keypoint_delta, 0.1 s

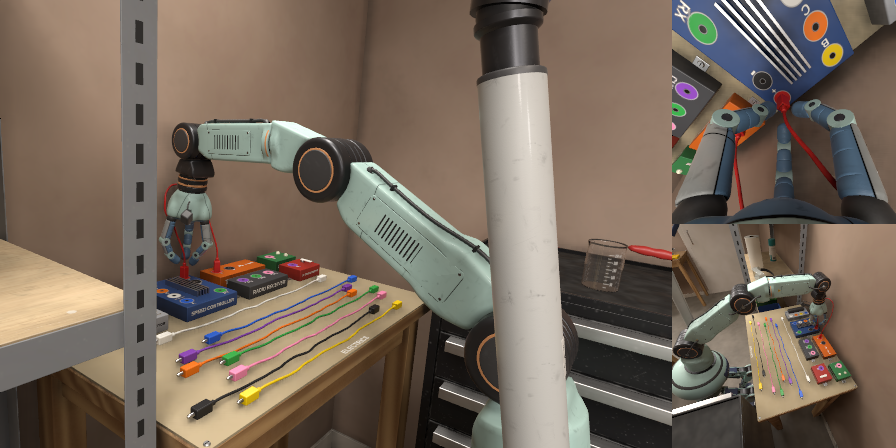R -308 277 944, -10 99 7, -95 -12 28, 22, tips 0 -19 147, 17 9 146, -17 10 147. Base. Camera 356, 1 19 98, 100 -8 0

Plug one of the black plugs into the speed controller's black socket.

R511481490506500496497500499t500500500i500500500m500499500 B500500500
